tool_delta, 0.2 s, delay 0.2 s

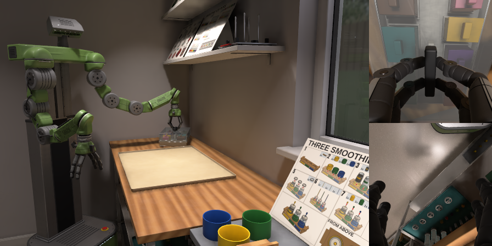R -476 442 1316, 0 100 0, 45 0 89, 126, tips 18 -74 147, 18 74 147, -18 74 147, -18 -74 147. L -72 373 2070, 0 100 2, -99 0 11, 9, tips 18 12 146, 18 -13 146, -18 -13 146, -18 12 146. Base. Camera 480, 0 16 99, 100 1 0

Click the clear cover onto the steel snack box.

R500499500t500500500i500500500m500500500r500500500 L502501514500500500491t500476486i500535478m500537476r500465479 B500500500
